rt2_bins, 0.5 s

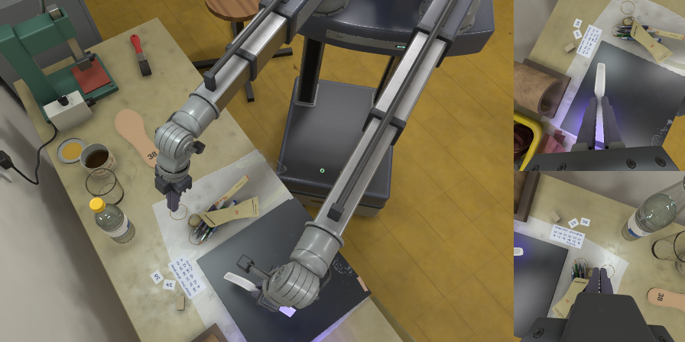R 695 -437 135, 23 -13 -96, -51 -86 0, 2. L 854 -190 137, -7 -29 -95, -97 23 0, 9. Camera 1017 -154 1077, -43 -10 -90, -20 98 -1

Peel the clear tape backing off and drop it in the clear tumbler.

0 105 42 123 142 153 129 238 128 128 128 128 128 128 226
